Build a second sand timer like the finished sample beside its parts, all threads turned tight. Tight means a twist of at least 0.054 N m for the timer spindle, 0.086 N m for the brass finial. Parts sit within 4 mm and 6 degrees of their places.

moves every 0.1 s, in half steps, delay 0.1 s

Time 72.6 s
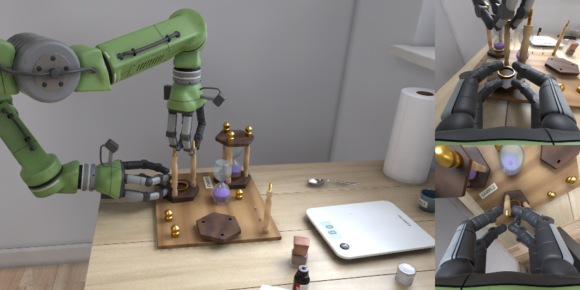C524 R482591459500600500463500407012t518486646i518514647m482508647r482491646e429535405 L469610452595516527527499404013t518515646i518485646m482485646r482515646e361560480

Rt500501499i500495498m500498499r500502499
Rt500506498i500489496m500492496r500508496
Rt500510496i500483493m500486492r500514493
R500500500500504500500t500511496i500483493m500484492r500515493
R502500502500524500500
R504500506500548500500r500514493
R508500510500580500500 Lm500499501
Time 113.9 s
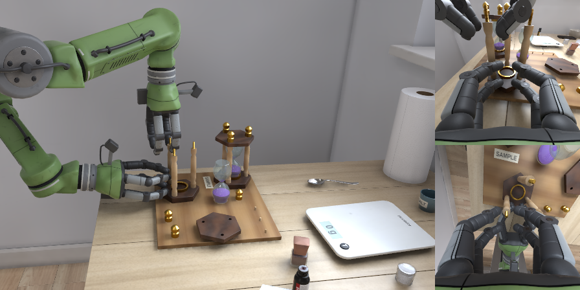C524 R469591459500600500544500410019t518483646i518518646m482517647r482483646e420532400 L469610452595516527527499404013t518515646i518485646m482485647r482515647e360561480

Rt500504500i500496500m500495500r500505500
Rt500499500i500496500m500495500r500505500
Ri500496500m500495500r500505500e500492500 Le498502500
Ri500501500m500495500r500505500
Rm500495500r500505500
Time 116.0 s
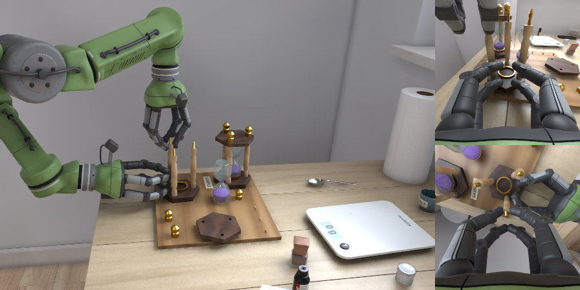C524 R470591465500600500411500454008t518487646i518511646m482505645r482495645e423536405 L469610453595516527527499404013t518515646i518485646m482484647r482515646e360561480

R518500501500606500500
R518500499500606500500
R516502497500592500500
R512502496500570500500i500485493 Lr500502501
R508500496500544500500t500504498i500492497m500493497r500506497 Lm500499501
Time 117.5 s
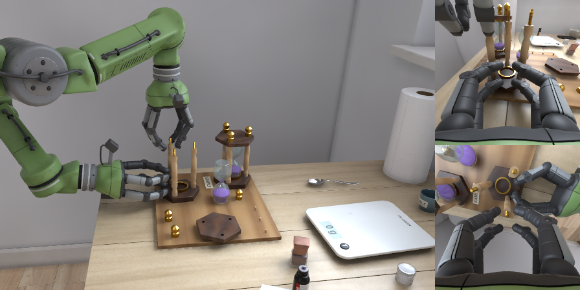C524 R470591465500600500420500440020t518482646i518517646m482517646r482483646e422536405 L469610452595516527527499404013t518515646i518485646m482485647r482515647e360561480

R492500486500392500500i500501500m500501500
R495500484500392500500
R497500482500390500500 Lm500498500
R499502482500390500500 Lr500501500
R503502484500392500500t500499500
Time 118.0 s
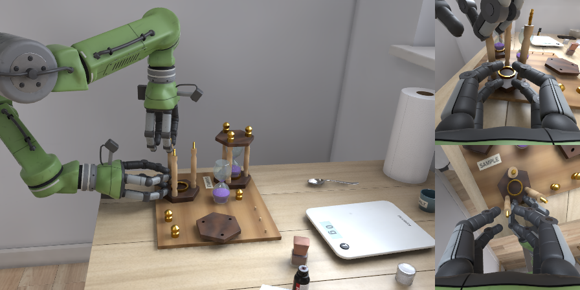C524 R468591461500600500499500400020t518482646i518518646m482518646r482483646e420535402 L469610452595516527527499404013t518515646i518485646m482485647r482515647e360561480

R506500486500408500500t500504500i500495500m500496500r500504500
R506500490500430500500 Lm500498501
R504500494500456500500m500496500r500504500
Rt500504500i500495500m500496500r500504500
Rt500504500i500495500m500496500r500504500
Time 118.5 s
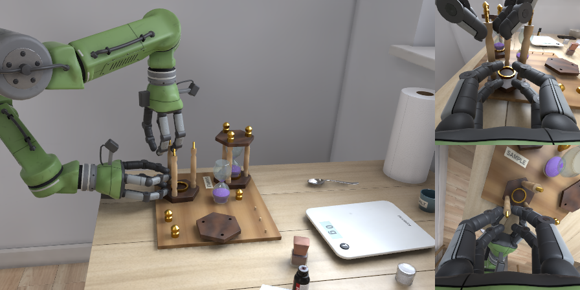C524 R469591459500600500560500420012t518486646i518514647m482514646r482487646e420532400 L469610452595516527527499404013t518515646i518485646m482485646r482515647e360561480

Rt500501500i500499500m500496500r500504500
Rt500499500i500500499m500495500r500504500
Rm500495500r500504500
Rm500495500r500504500
Rt500501500i500499500m500499500r500501500
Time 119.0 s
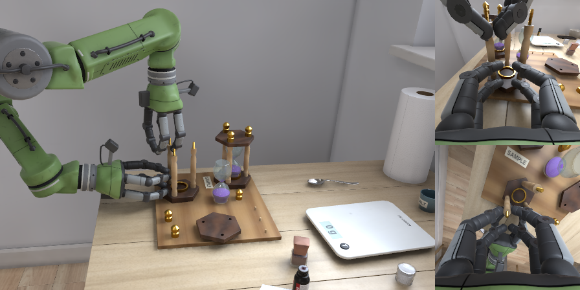C524 R469591459500600500560500420012t518486647i518513646m482508647r482492646e420532400 L469610452595516527527499404013t518515646i518485646m482485646r482515647e360561480

Rt500505498i500492497m500494497r500506497 Lr500500501
Rt500510496i500486495m500488494r500512494
R502500500500506500500t500511495i500483493m500485492r500515492
R500500502500526500500e500486502 Le498502500
R498500506500552500500t500511496 Lm500498501r500501499
R496500512500580500500
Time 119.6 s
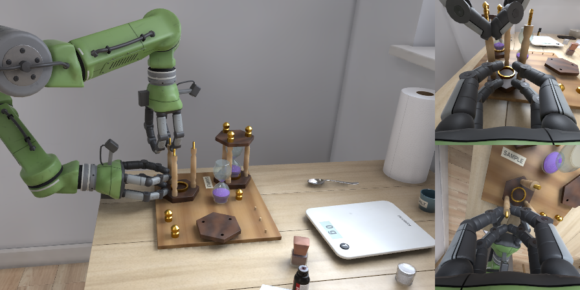C524 R469591459500600500549500413008t518487646i518511646m482505645r482494645e420531400 L469610452595517527527499404013t518515646i518485646m482485646r482515647e360562480

R496500514500600500500t501510496i500487494m500488494r500512494
R501500516500606500500t501511495i500485493m500486493r500514493
R505500516500608500500
R507500516500608500500 Lr500500501
R510500514500608500500t500510496i500484493 Lm500498502
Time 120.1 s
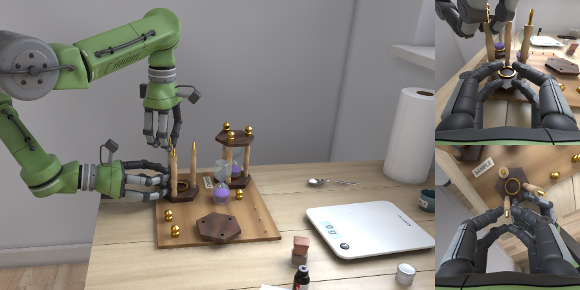C524 R469591463500600500459500409007t519488646i518511646m482505645r482494645e421534403 L469610452595516527527499404013t518515646i518485646m482485646r482515646e360562480

R512500512500608500500
R514500508502608500500
R516500505500608500500
R518500503500608500500
R518500499500608500500
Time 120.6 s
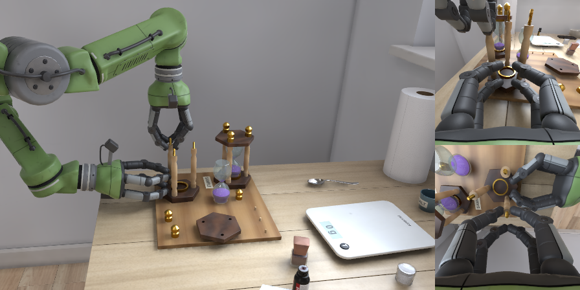C524 R472591465500600500401500486008t518488646i518511646m482505645r482494645e424536406 L469610453595516527527499404013t518515646i518485646m482485647r482515647e360562480

R516500495500598500500 Lm500497500
R512500496500576500500
R508500496500552500500t500506497i500490496m500491496r500509496
R504500496500528500500t500501500i500498500m500498500r500502500
R502500498500504500500t500499500i500501500m500501500r500499500 Lr500501500
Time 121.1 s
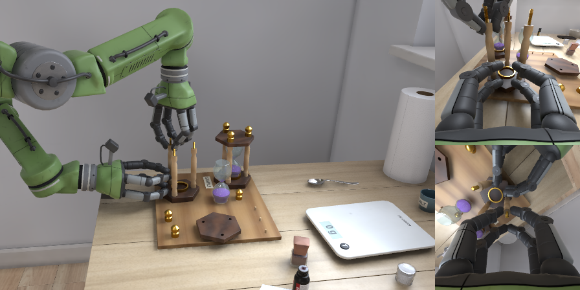C524 R475591465500600500416500554008t518487646i518512646m482506646r482494645e426539407 L469610452595516527527499404013t518515646i518485646m482485647r482515647e360562480

R498500500500476500500t500499500i500501500m500501500r500499500 Lm500498501
R494500502500448500500t500498499i500502499m500502499r500498499
R488502504500418500500t500497499i500502499m500502499r500498499
R486500502500400500500t500495500i500505500m500509500r500492500
R484500499500392500500t500497501m500509501r500491501
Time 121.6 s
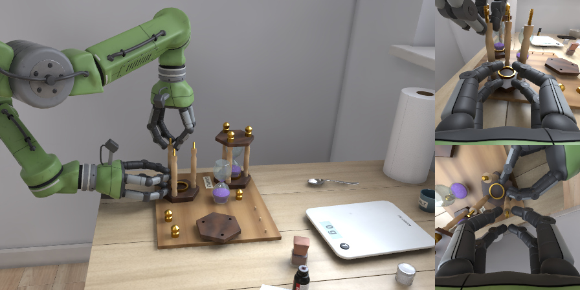C524 R473591465500600500401500512015t518484646i518515646m482508645r482491645e425538407 L469610452595516527527499404013t518515646i518485646m482485646r482515646e360562480

R484500497500392500500i500502500m500508501 Lm500498501
R486502492500392500500r500496501
R488500490500390500500
R490500488500390500500
R494500486500392500500r500499500
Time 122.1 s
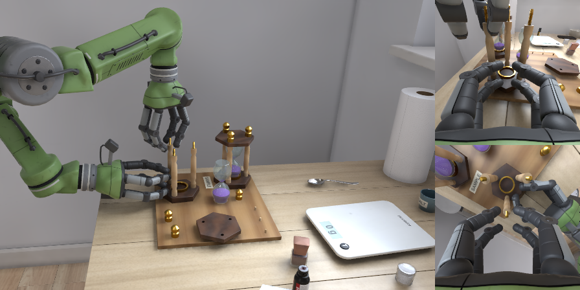C524 R469591464500600500437500422020t518482647i518518646m482517646r482483647e422536404 L469610452595516527527499404013t518515646i518485646m482485646r482515646e360562480

R497502482500392500500
R499502482500392500500
R501502484500390500500
R504500486500400500500t500505500i500497500m500496500r500504500
R506500488498422500500i500496500m500495500r500505500
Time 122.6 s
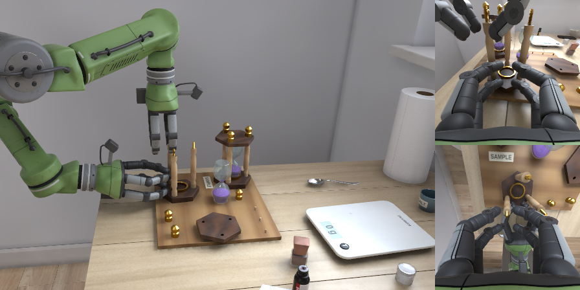C524 R468591460500600500532500405020t518482647i518518646m482518646r482482647e420534401 L469610452595516527527499404013t518515646i518485646m482485646r482515647e360562480

R506500492498448500500t500505500r500505500
R504500496500476500500t500505500i500496500m500495500r500505500
Rt500501500i500496501m500495500r500505500
Rt500500499i500496500m500495500r500505500
Ri500501500m500495500r500505500
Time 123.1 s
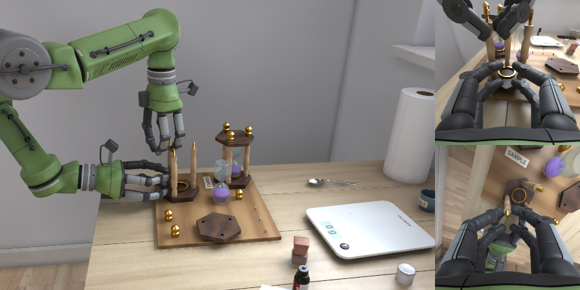C524 R469591458501600500560500420011t518486647i518513647m482510647r482490647e419532400 L469610452595516527527499404013t518515646i518485646m482485646r482515647e360562480

R502502500500500502500m500495500r500505500
Rt500503499i500496499m500498499r500502499
Rt500507498i500489496m500493496r500508496
Rt500511496i500483493m500487493r500513493
Rt500512495i500482492m500485492r500515492
R500500500500508500500
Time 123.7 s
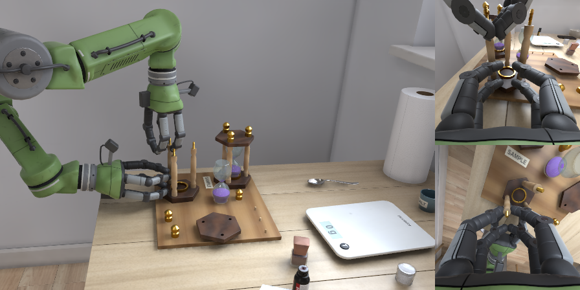C524 R469591458500600500560500420008t518487646i518512646m482506646r482494646e420532400 L469610452595516527527499404013t518515646i518485646m482485646r482515647e360562480

R498500504500528500500m500486493e498486502 Lm500498502e498502500
R498500508500552500500
R496500512500580500500
R497500516500598500500
R501500518500606500500
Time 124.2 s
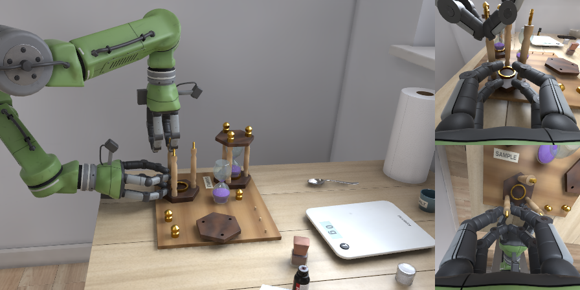C524 R468591460500600500527500404008t518488646i518511646m482505645r482495645e420532401 L469610452595516527527499404013t518515646i518485646m482485647r482515647e360562480

R505500518500608500500 Lm500497501
R507500516500608500500
R510500514500608500500
R514500512500608500500
R516498509500608500500 Lm500497500
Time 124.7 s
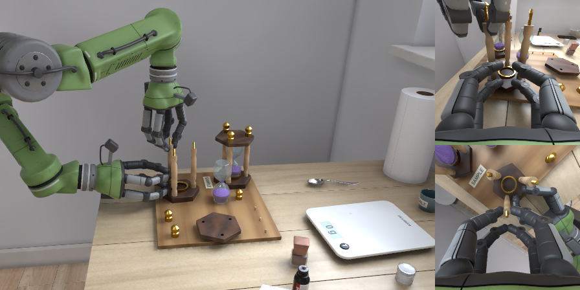C524 R469591464500600500434500425008t518488646i518511646m482505645r482495645e422535405 L469610453595516527527499404013t518515646i518485646m482485647r482515647e360562480

R518498507500608500500
R518500503500608500500
R518500499500608498500 Lm500498501r500501501
R518500495500598498500
R514500496500576500500
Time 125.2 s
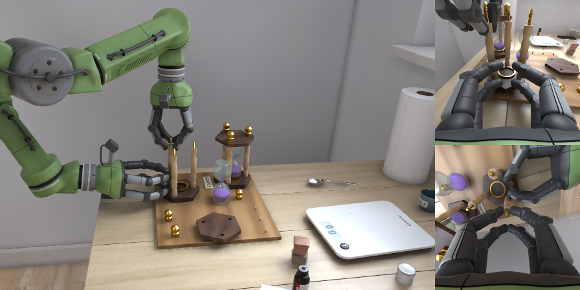C524 R474591466500600500401500516008t518488646i518512646m482505645r482495645e425537407 L469610453595516527527499404013t518515646i518485646m482484646r482514646e360562480

R510500496500552500500t500507497i500489496m500492496r500508496 Lr500502501
R506500496500528500500t500501499i500498499m500498499r500502499 Lm500499501
R502500498500504500500t500499500i500501500m500501500r500499500
R498500500500476500500t500498500i500501500m500501500r500499500 Lm500499500
R494500502500448500500t500498500i500501500m500502500r500498500
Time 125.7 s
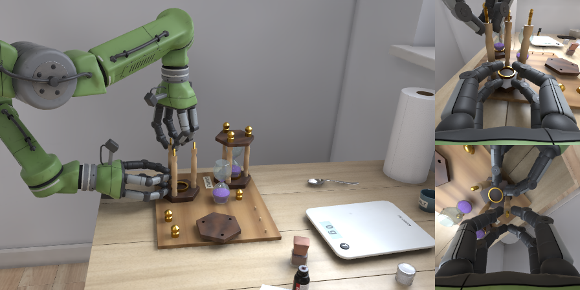C524 R475591465500600500416500554010t518487646i518513647m482507646r482493646e426538407 L469610453595516527527499404013t518515646i518485646m482485647r482514647e360562480

R488500502500418500500t500497500i500502500m500502500r500498500
R484500503500400500500t500496500i500505499m500508500r500491500 Lr500502500
R484502499500392500500m500509500
R484500497500390500500i500502500m500508501r500492501
R484502493500390500500
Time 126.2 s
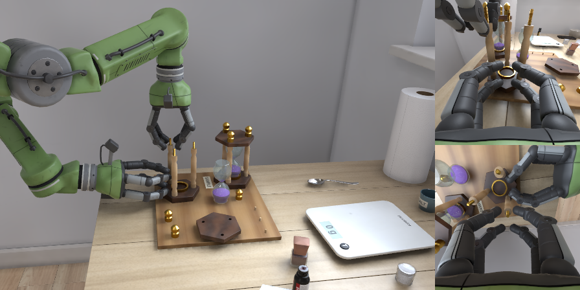C524 R472591466500600500402500482019t518482646i518518646m482513646r482486646e424537406 L469610453595516527527499404013t518515646i518485646m482485646r482515647e360562480

R488500488500392500500 Lm500499501
R490500486498392500500
R494500486500392500500
R495502484500390502500
R499500482500390500500
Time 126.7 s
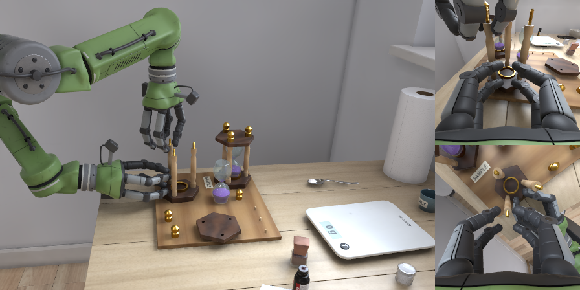C524 R469591463500600500463500407020t518482646i518518647m482517647r482482647e421535403 L469610453595516527527499404013t518515646i518485646m482485646r482515647e360562480

R503500482500392500500 Lm500498501r500501501
R503500484500400500500t500504500i500495500m500496500r500505500
R504500488500422500500i500494500m500495500
R506500492500448500500t500504500i500494500m500495500r500505500
R504502496500476500500t500504501i500494500m500495500r500505500
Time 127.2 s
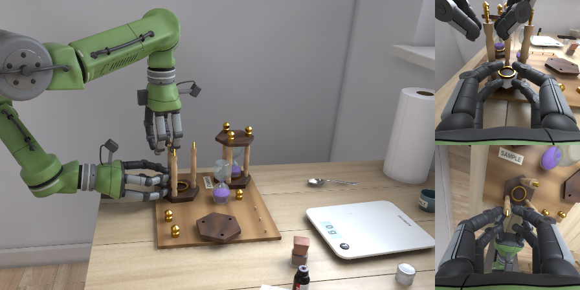C524 R469591459500600500552500414014t518485646i518515647m482515647r482485647e420533400 L469610452595516527527499404013t518515646i518485646m482485647r482515647e360562480

Rt500502501i500494500m500495500r500505500
Rt500499500i500499499m500495500r500505500 Lr500501500
Rm500495500r500506500
Rm500495500r500505500
Rt500507498i500491497m500496497r500505497 Lm500497501
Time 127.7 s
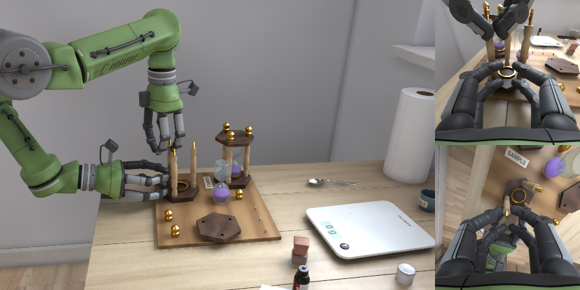C524 R469591458500600500560500420012t518485647i518512647m482508647r482493647e420533400 L469610452595516527527499404013t518515646i518485646m482485647r482515647e360562480

Rt500511496i500485494m500490494r500510494
Rt500514494i500480491m500485491r500515491
R500500502500508500500t500513495i500481492m500486493
R498500504500526500500 Lr500500501
R498500506500552500500 Lr500500501
R496500510500580502500e502494508 Lr500501500e500502500
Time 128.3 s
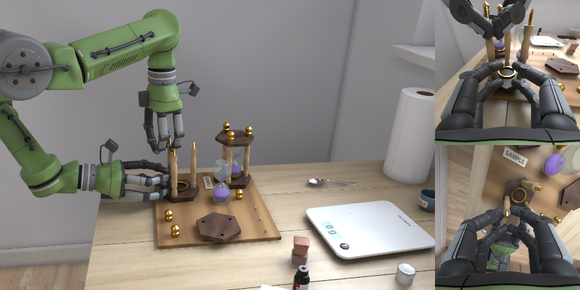C524 R469591459500600500549500413007t518488647i518511647m482506645r482495645e420533400 L469610452595517527527499404013t518515646i518485646m482485646r482515647e360562480

R496500514500600500500 Lr500501500
R501500516500606500500
R503500516500608500500
R507500516500608500500
R508500514500608500500
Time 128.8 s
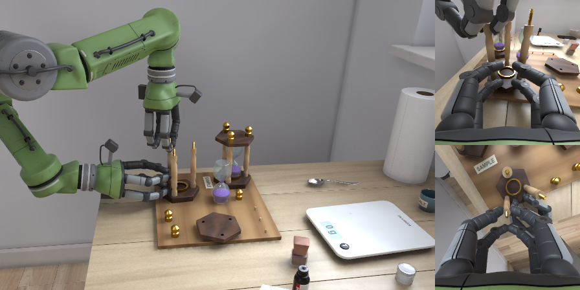C524 R468591462500600500468500405007t518488647i518511647m482506645r482495645e421534403 L469610452595516527527499404013t518515646i518485646m482485646r482515647e360562480

R512500512500608500500
R514500510500608500500
R516500507500608500500
R518500503500608500500
R518500499500608500500 Lr500501500
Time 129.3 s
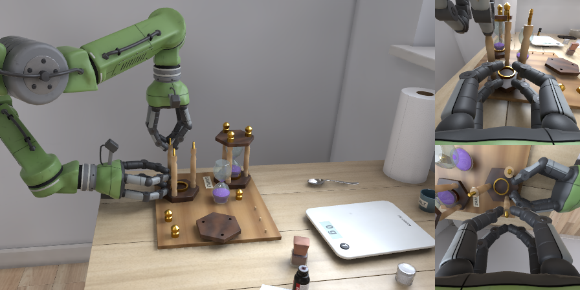C524 R471591465500600500403500476007t518488647i518511647m482506645r482495645e424536406 L469610453595516527527499404013t518515646i518485646m482485647r482515647e360562480

R518500497500598500500
R514500496500576500500 Lm500498501
R508500496500552500500t500507497i500488495m500492496r500508496
R506500498500528498500t500501499i500498499m500498499r500501499
R502500500500504500500t500499500i500501500m500501500r500499500
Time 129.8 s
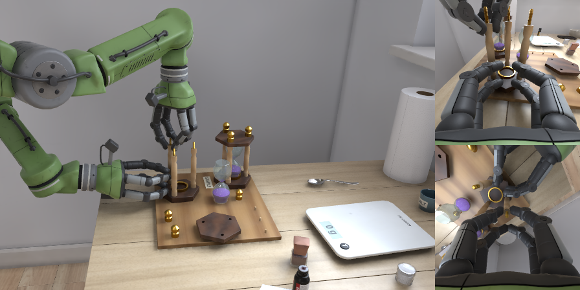C524 R475591465500600500414500551007t518487647i518511647m482506645r482495645e426538407 L469610453595516527527499404013t518515646i518485646m482485647r482515646e360562480

R498500502500476500500t500499500i500501500m500501500r500499500 Lm500499501
R494502502500448500500t500498500i500502500m500502500r500499500
R488502502500418500500t500498500i500502500m500503500r500498500
R486500500500400500500t500495500i500506499m500508500r500491500
R484500499500392500500t500497500i500505500m500508501r500491501
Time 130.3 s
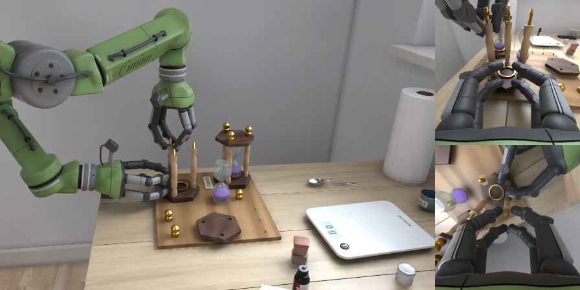C524 R474591466500600500402500522013t518485647i518514647m482509645r482492646e425538407 L469610453595516527527499404013t518515646i518485646m482485647r482515646e360562480

R484500497500390500500i500503500m500507501r500492501
R486502492500392502500i500501500
R488502488500392502500
R492500486500390500500
R494500486500390500500m500501500r500499500
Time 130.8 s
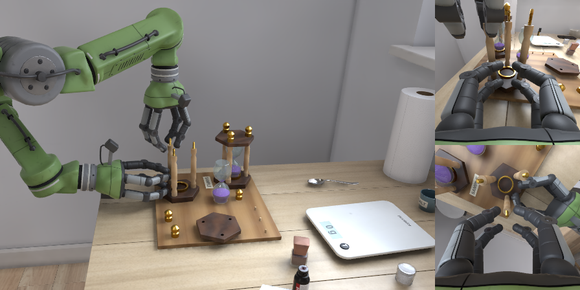C524 R469591464500600500437500422021t518482647i518518647m482517646r482483647e421536404 L469610453595516527527499404013t518515646i518485646m482485647r482515646e360562480

R495500484500392500500 Lr500501501
R499500482500392500500 Lm500498501
R503502482500392500500
R506502486500400500500t500505500i500495500m500496500r500504500
R506500490500422500500t500506500i500494500r500505500
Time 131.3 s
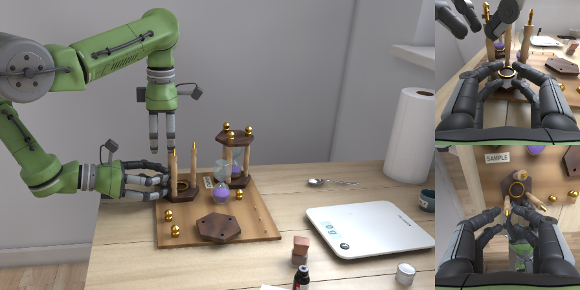C524 R468591460500600500523500403021t518482647i518518647m482518646r482482647e420534401 L469610452595516527527499404013t518515646i518485646m482485647r482515647e360562480

R506500492500448500500t500506500i500494500m500496500r500505500
R504502496500476502500t500506500i500494500m500495500r500505500
Rt500501499i500499499r500505500
R500500500500500500500i500499499m500495500r500505500
Rt500500499m500495500r500505500
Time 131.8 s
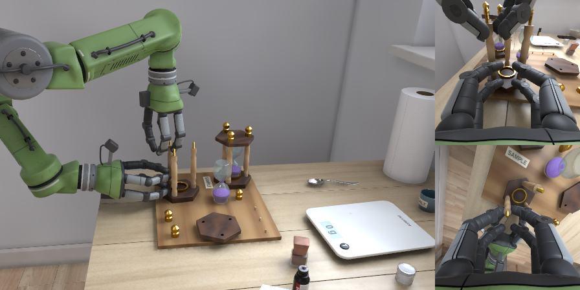C524 R469591459500600500560500420010t518487648i518513648m482512646r482489647e420532400 L469610452595516527527499404013t518515646i518485646m482485647r482515647e360562480

Rm500495500r500505500 Lm500497501
R502500500m500495500r500504500
Rt500504499i500495498m500496498r500504498 Lr500500499
Rt500508497i500488496m500491495r500510495
R500500500500508500500t500514494i500480491m500483490r500518490
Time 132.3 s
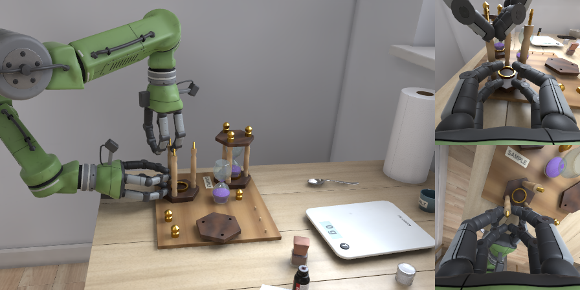C524 R469591459500600500560500420009t518488647i518513647m482507646r482494646e420533400 L469610452595516527527499404013t518515646i518485646m482485647r482515646e360562480

R498500504500530500500t500520490i500471484m500473484r500527483
R496500508500558500500t500523488i500468481m500471481r500530480
R496500512500586500500i500467481m500470481r500530480 Lm500497501r500500501
R499500516500604500500t500523488
R503500518500612500500r500530480
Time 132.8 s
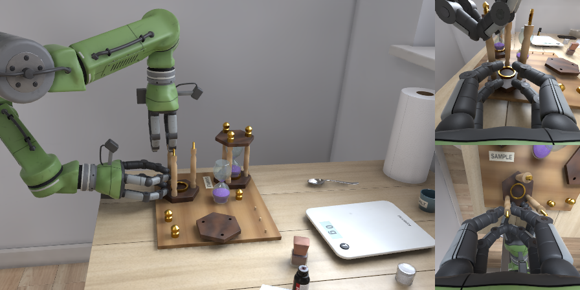C524 R468591461500600500514500401006t518489646i518511646m482505645r482495645e420534401 L469610452595517527527499404013t518515646i518485646m482485646r482515646e360562480

R505500518500614500500
R509500516500614500500
R512500514500614500500
R514500510500614500500
R516500507500608500500
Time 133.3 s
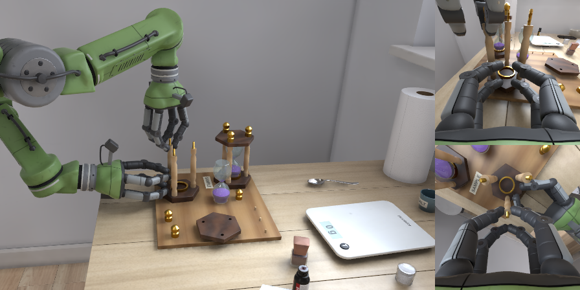C524 R470591465500600500421500439006t518489646i518512646m482505645r482495645e422537405 L469610452595516527527499404013t518515646i518485646m482485647r482514647e360562480

R516500503500594500500
R514500502500580500500
R512500500500570500500
R512500498500566500500
R512500496500564500500t501518491i500473485m500476486r500525485 Lr500502500
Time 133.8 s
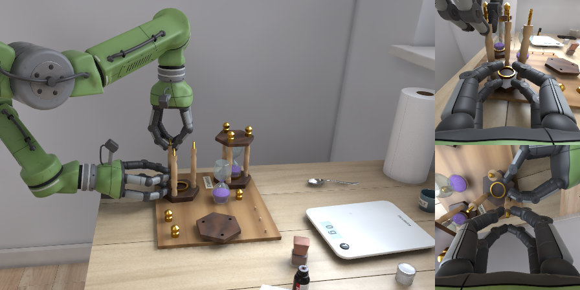C524 R474591465500600500402500520006t518490646i518512646m482505645r482495645e425539407 L469610453595516527527499404013t518515646i518485646m482484647r482514647e360562480

R510500496500558500500t501511495i500482492m500485493r500516492
R508500496500546500500t501510496i500484493m500487494r500514493 Lm500499500
R506500498500532500500
R504500498500516498500t501511495i500482492m500485492r500515492
Rt500514493i500479490m500482490r500519490 Lr500503501
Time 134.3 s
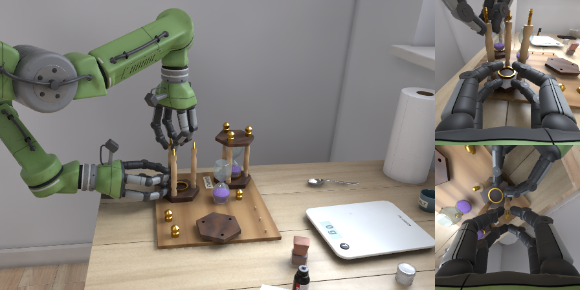C524 R475591465500600500416500554007t518489646i518512646m482506646r482495646e426540407 L469610453595516527527499404013t518515646i518485646m482484647r482514646e360562480

Rt500516492i500476488m500478488r500522487
Rt500518491i500473486m500475486r500525485 Lm500500501
Rt500520489i500470483m500473483r500528482
Rt500522488i500467481m500470481r500531480 Lm500501500
Lm500501500r500504502
hold
Rt500513494i500479490m500481490r500519490
Rt500502499i500496499m500496499r500504499
Rt500499500i500501500m500501500r500499500
Rt500499500i500501500m500501500r500499500
Rt500499499i500501499m500501499r500499499 Lm500501499
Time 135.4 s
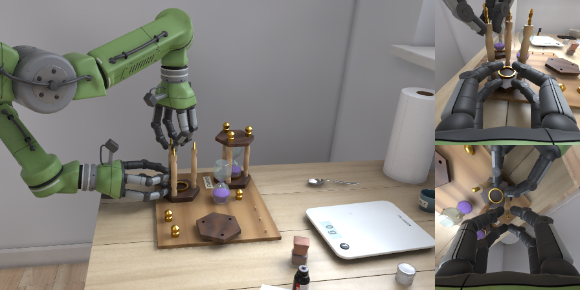C524 R475591465500600500416500554010t518488646i518513647m482507646r482493647e426540407 L469610453595516527527499404013t518515646i518485646m482484647r482515647e360562480

Rt500498499i500502499m500502499r500498499
Rt500493500i500506500m500509500r500491500 Lm500501499
Ri500506500m500509501r500490501
Rt500497501i500503500m500508501
Lm500501500
